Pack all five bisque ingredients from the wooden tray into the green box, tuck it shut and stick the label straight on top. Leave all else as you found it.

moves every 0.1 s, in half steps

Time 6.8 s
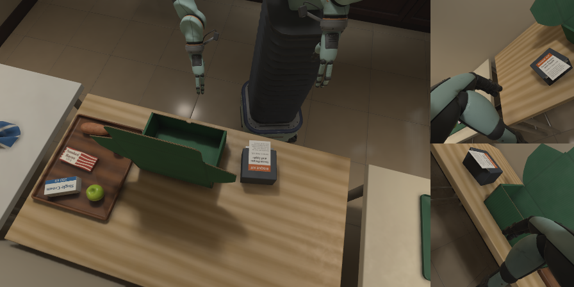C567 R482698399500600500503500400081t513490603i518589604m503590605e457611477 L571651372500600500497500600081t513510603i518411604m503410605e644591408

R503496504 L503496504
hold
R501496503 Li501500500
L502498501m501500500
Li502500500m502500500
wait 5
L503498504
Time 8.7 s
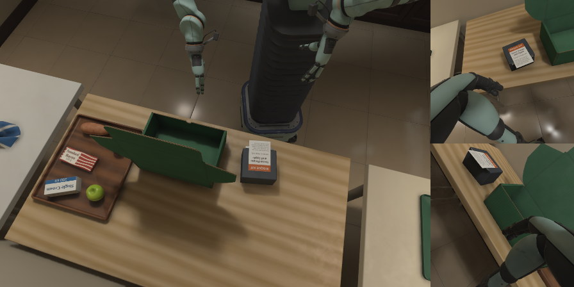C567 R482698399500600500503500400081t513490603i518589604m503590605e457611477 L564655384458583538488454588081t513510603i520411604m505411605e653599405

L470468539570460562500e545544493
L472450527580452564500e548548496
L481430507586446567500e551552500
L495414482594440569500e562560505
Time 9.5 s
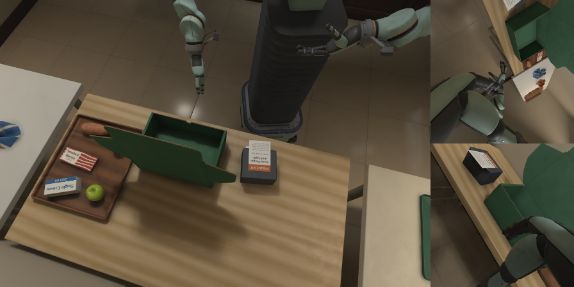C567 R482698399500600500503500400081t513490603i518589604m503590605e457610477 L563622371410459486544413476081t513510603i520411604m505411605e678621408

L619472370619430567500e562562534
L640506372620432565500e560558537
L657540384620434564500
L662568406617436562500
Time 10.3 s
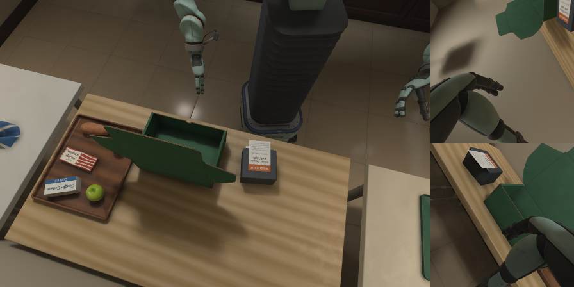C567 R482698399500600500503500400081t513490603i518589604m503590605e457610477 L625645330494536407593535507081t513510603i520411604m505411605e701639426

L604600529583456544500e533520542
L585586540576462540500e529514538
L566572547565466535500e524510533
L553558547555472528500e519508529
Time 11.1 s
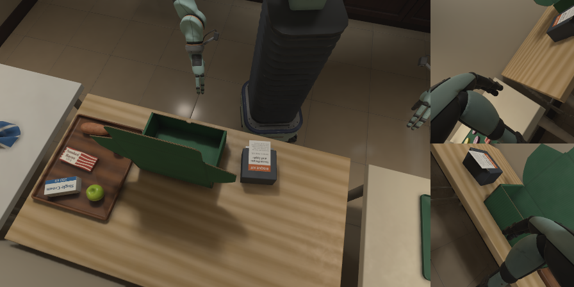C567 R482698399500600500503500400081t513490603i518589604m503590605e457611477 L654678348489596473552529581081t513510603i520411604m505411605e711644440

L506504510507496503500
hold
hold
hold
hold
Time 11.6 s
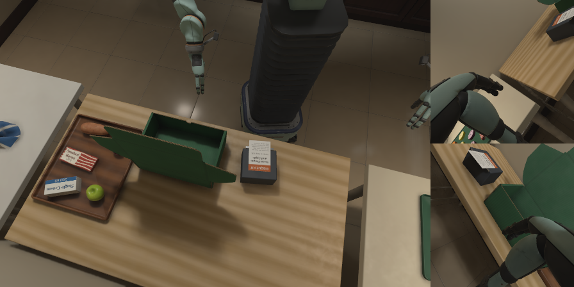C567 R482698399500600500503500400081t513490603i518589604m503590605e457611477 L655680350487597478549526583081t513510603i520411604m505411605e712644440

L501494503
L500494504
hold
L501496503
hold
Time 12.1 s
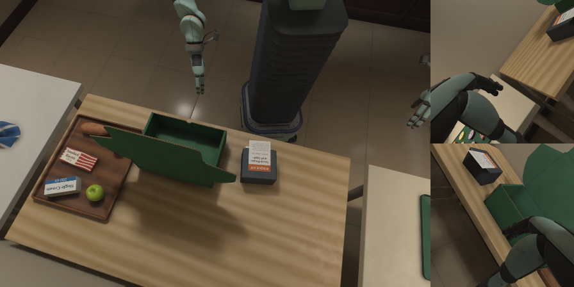C567 R482698399500600500503500400081t513490603i518589604m503590605e457611477 L654679350487597478549526583081t513510603i520411604m505411605e712643440

hold
B501498500
B502492500
B504484500
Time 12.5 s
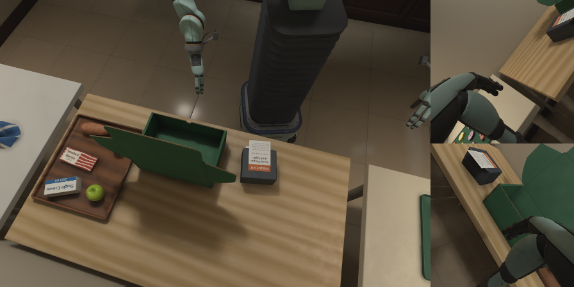C567 R482697399500600500503500400081t513490603i518589604m503590605e455611477 L654679350486597478549526583081t513510603i520411604m505411605e710643440

B506475500
B508468500
B509461500
B511454500
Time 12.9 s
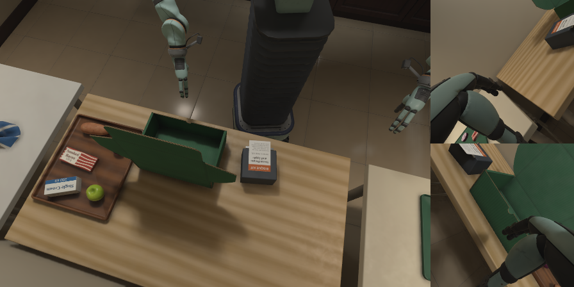C567 R465698394500600500503500400081t513490603i518589604m503590605e442611473 L637679345487597478549526583081t513510603i520411604m505411605e697643436

B513449500
B514445500
B514440499
B515437499
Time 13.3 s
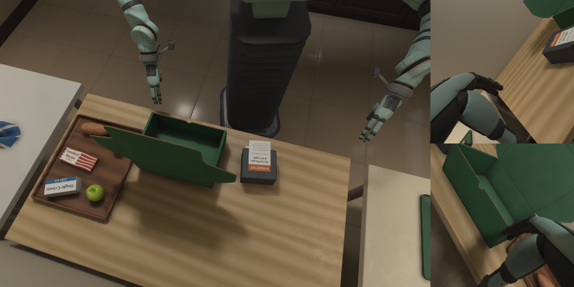C567 R440698387500600500503500400081t513490603i518589604m503590605e417611466 L612679338486597478549526583081t513510603i520411604m505411605e672643429

B516434500
B517433500
B517433500
B516434500
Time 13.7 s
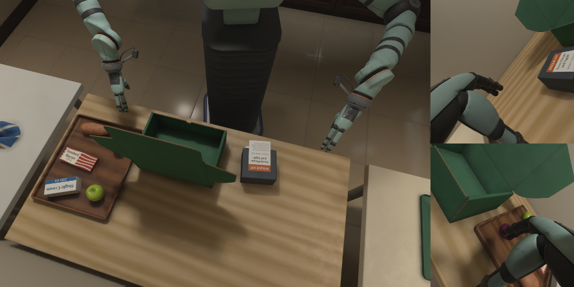C567 R409698379500600500503500400081t513490603i518589604m503590605e388611458 L581679330487597478549526583081t513510603i520411604m505411605e643643421

B515436500
B515439500
B514443500
B513448500
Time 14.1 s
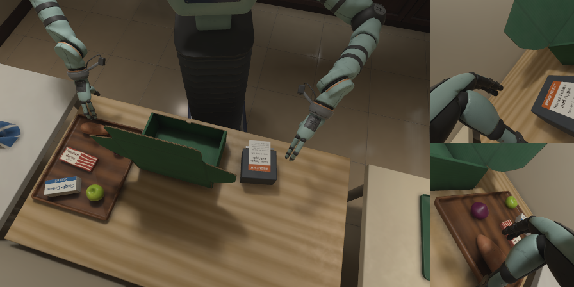C567 R382698372500600500503500400081t513490603i518589604m503590605e360611451 L554679323487597478549526583081t513510603i520411604m505411605e615643414

B512453500
B510459499
B508466499
B507473500
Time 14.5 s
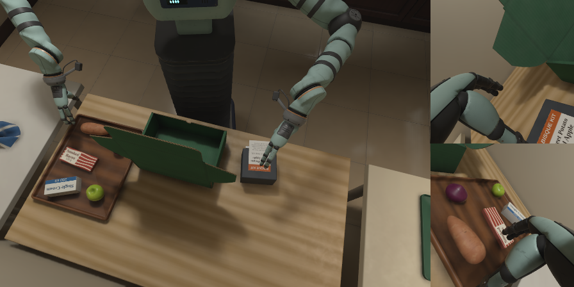C567 R365698367500600500503500400081t513490603i518589604m503590605e342611446 L537679318487597478549526583081t513510603i520411604m505411605e597643409

B505481500
B503489500
hold
hold
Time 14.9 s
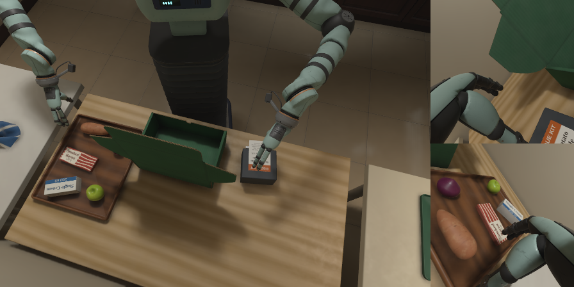C567 R361698366500600500503500400081t513490603i518589604m503590605e336611444 L533679317487597478549526583081t513510603i520411604m505411605e591643407

L505498503
hold
hold
hold
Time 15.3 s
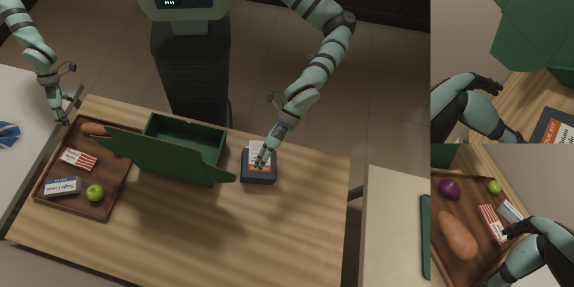C567 R362698366500600500503500400081t513490603i518589604m503590605e336611444 L534679317487597478549526583081t513510603i520411604m505411605e591643407

R497498501
R495498497
R492500489498502499500
R485502480497504496500
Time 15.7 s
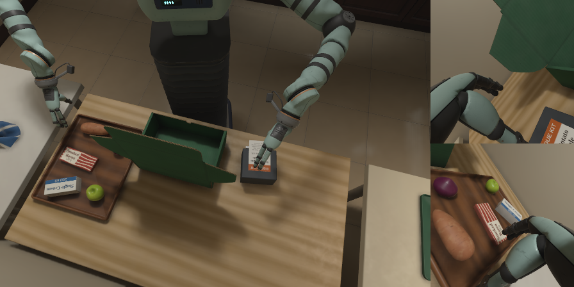C567 R360699364501600500502499400081t513490603i518589604m503590605e336612444 L534679317487597478549526583081t513510603i520411604m505411605e591643407

R480506473498506495500
R480510464496504494500
R486516454494502493500
R496518443495500491500e500554467 Le500500500
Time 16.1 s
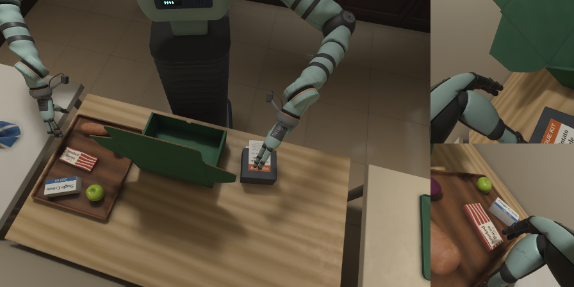C567 R356701356506600497499497400081t513490603i518589604m503590605e335621442 L534679317487597478549526583081t513510603i520411604m505411605e591643407

R508516431496496489500e505548452
R522514420494490488500e511550439
R537508411494486490500e517544426
R549500406492484494500e523536418
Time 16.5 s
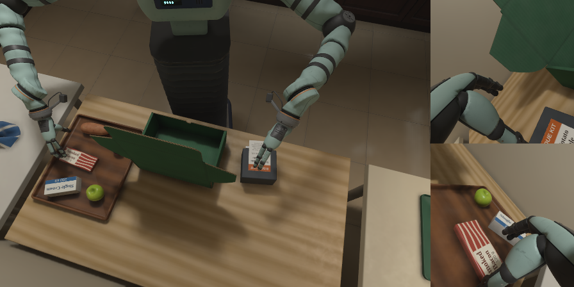C567 R363706336515599495507494400081t513490603i518589604m503590605e338632428 L533679317487597478549526583081t513510603i520411604m505411605e591643407

R558490401490480498500e530526413
R563476399488478501500e536512409
R566462403488478503500e541494409
R564454406487478505500e544484412
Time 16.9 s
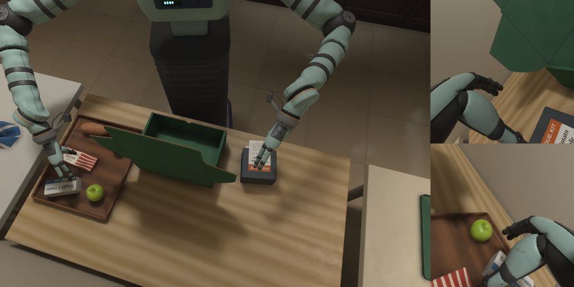C567 R377701313516598490524486404081t513490603i518589604m503590605e346634409 L534679317487597478549526583081t513510603i520411604m505411605e591643407

R557446416485480508500e543478423
R549444428486482511500e541474437
R541446442487486509500e536474446
R532454455489488508500e530478459
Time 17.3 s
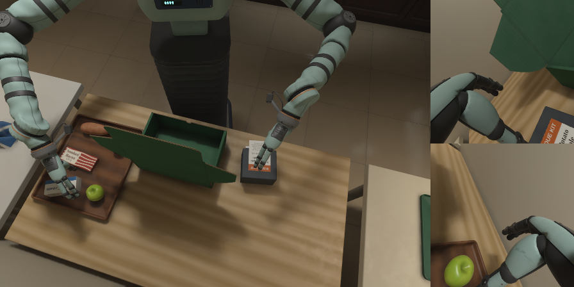C567 R387690298511598482538479410081t513490603i518589604m503590605e355629394 L534679317487597478549526583081t513510603i520411604m505411605e591643407

R520466472493492506500e522484473
R509480486495496502500
R504492497497500501500
hold
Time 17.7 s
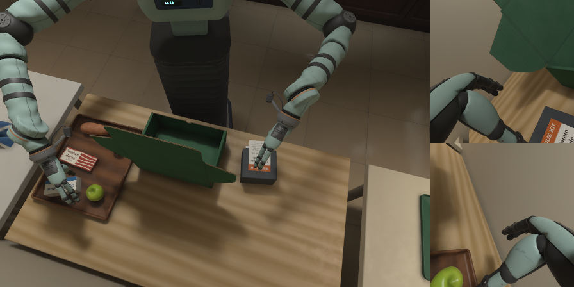C567 R389687294509597480540478411081t513490603i518589604m503590605e357626391 L534679317487597478549526583081t513510603i520411604m505411605e591643407

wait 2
R501496503
Rt500501500i500499500m500499500
R502514505
R501540507t500506502i500496501m500497500
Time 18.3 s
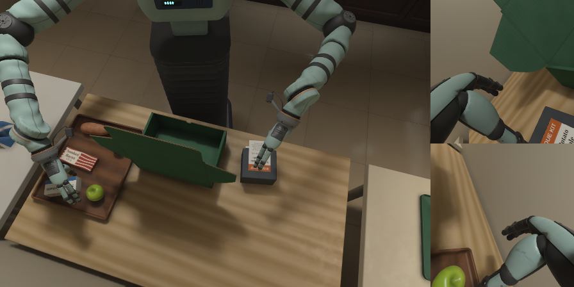C567 R389690295509597480540478411081t513491603i518588604m503589605e357627391 L534679317487597478549526583081t513510603i520411604m505411605e591643407

R501564507t500503501i500497501m500496500
R504580511
R502582510499500502500
R501576507
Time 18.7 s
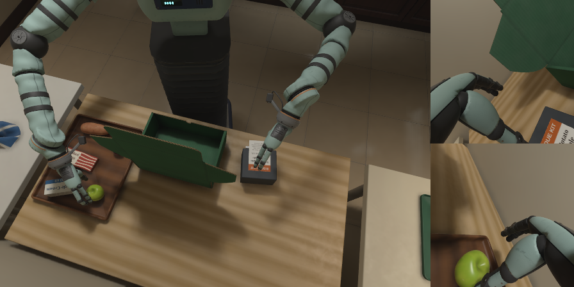C567 R389705296509597480540478411079t513494604i518585605m503585605e360638390 L534679317487597478549526583081t513510603i520411604m505411605e591643407

R502564505
R501552503
R501538503
R501528503
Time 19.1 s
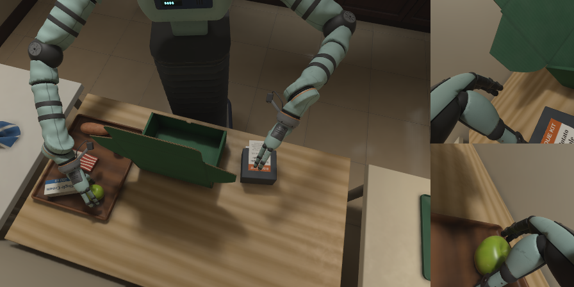C567 R389718296509597480540478411079t513494604i518585605m503585605e365649391 L534679317487597478549526583081t513510603i520411604m505411605e591643407

R501514503
hold
R501496503
Rt500501500i500499500m500499500
Rt500507500i500494500m500493500
Rt500512500i500489500m500488500
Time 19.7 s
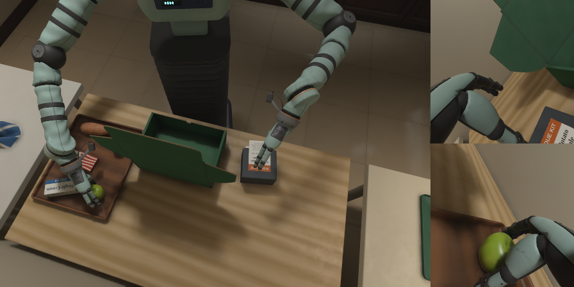C567 R389720296509597480540478411077t513495605i518584606m503585605e367651391 L534679317487597478549526583081t513510603i520411604m505411605e591643407

Rt500511500i500489500m500488500
Rt500504500i500498500m500498500
Rt500504500i500498500m500498500
Ri500498500m500497500
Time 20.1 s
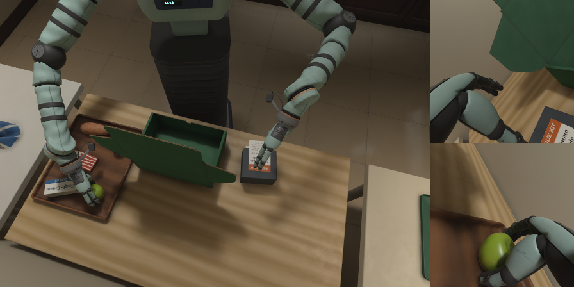C567 R389720296509597480540478411057t513505605i518574606m503575605e367651391 L534679317487597478549526583081t513510603i520411604m505411605e591643407

Rt500504500m500495500
Ri500497500
Rt500503500i500498500m500499500
Rt500509500i500495500m500498500
Rt501513498i500492499m500497499
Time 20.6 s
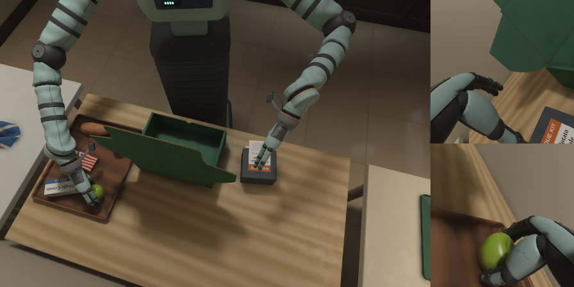C567 R389720296509597480540478411049t513509605i518572606m504570605e367651391 L534679317487597478549526583081t513510603i520411604m505411605e591643407

hold
R501480503t501513498i500490499m500494499
R501458503t501514498i500490499m500494499e484464492
R500444504
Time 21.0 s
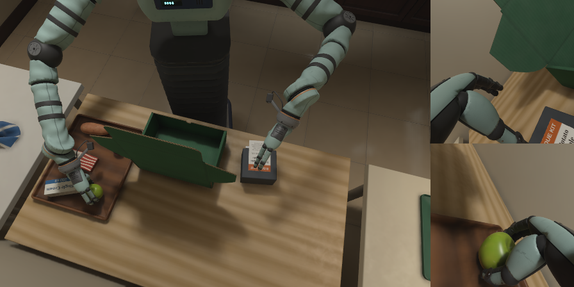C567 R390716296509597479540478411046t513511604i518570605m503569605e364647390 L534679317487597478549526583081t513510603i520411604m505411605e591643407

R501436507
R505436513
R508438519
R509448524
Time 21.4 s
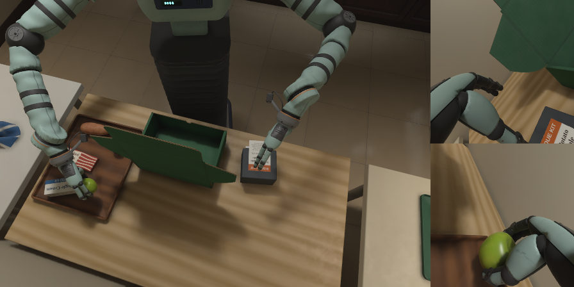C567 R390703298509597479540477411045t513511604i518569605m503569605e358634391 L534679317487597478549526583081t513510603i520411604m505411605e591643407

R509460524
R506474516e495468502
R503488508
hold
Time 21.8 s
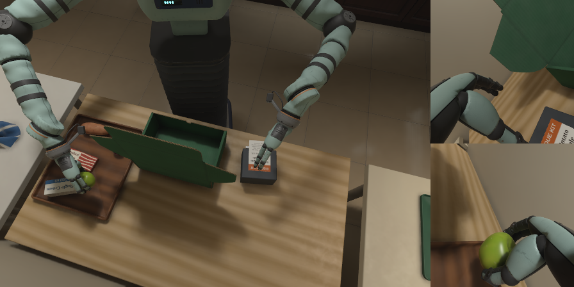C567 R391698301509597479540477411046t513511604i518569605m503568605e356626392 L534679317487597478549526583081t513510603i520411604m505411605e591643407

hold
hold
hold
R503494504
R504492506
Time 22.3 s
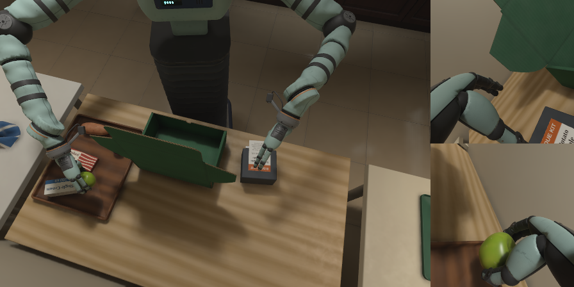C567 R391698301509597480540478411046t513511604i518569605m503568605e356626392 L534679317487597478549526583081t513510603i520411604m505411605e591643407

R502492505
hold
hold
R498504528500506500500e489496510
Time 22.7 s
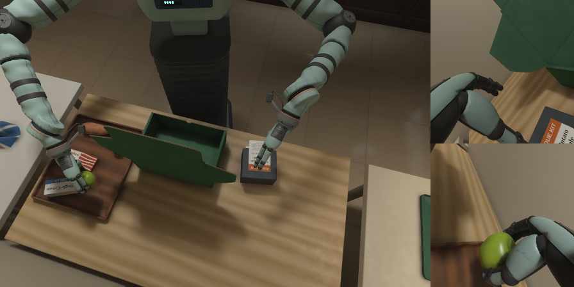C567 R391698302509597480540478411046t513511604i518569605m503568605e356626392 L534679317487597478549526583081t513510603i520411604m505411605e591643407

R496514556500510500500e469508536
R497520581501512498500
R497518596501518498500
R502512603500520500500
